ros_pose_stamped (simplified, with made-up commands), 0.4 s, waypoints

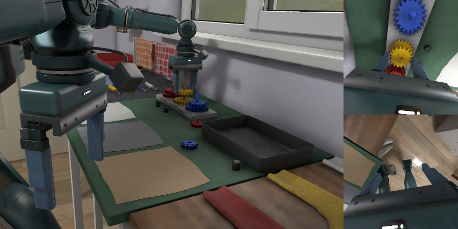R 334 -113 130, 0 0 -100, 0 -100 0, 110. L 334 621 66, 0 0 -100, -77 -64 0, 56. Base. Camera 530 -422 327, -21 92 -32, 97 23 3
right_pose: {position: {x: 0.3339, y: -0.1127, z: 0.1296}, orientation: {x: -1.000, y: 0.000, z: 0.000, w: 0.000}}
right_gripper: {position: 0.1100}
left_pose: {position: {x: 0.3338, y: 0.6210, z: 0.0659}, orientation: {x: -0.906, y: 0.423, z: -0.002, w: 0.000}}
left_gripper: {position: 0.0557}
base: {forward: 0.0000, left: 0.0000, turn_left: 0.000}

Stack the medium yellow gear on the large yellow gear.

left_pose: {position: {x: 0.3345, y: 0.6203, z: 0.0552}, orientation: {x: -0.906, y: 0.423, z: -0.002, w: 0.001}}
left_gripper: {position: 0.0446}
